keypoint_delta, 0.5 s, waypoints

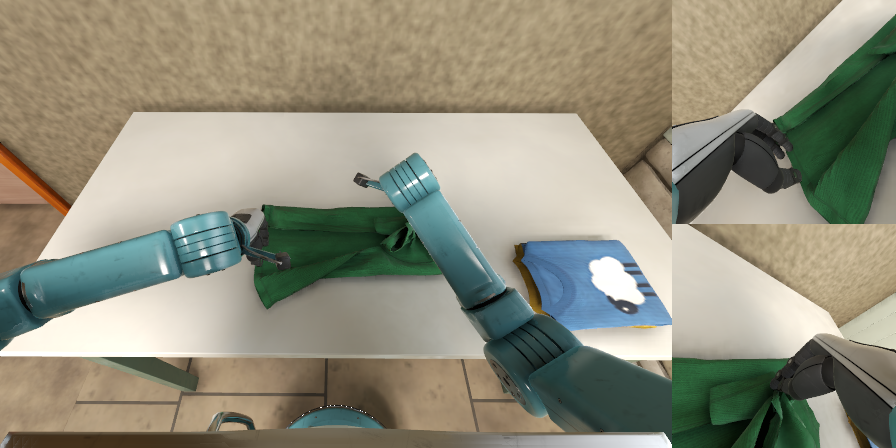R 166 524 395, 0 100 -1, 67 0 74, 0, tips 12 48 122, 21 43 123, 2 51 127. L -147 507 299, 0 100 0, 6 0 -100, 28, tips 14 -25 124, 23 -68 126, 4 -68 126. Base. Head 0 54. Camera 1361, 0 81 58, 100 0 0

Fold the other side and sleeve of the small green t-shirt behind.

R500500500497501498503501505t508529483i496482490m503486492 L520510430486500497514500503t501502500i498499499m500498500 B500500500
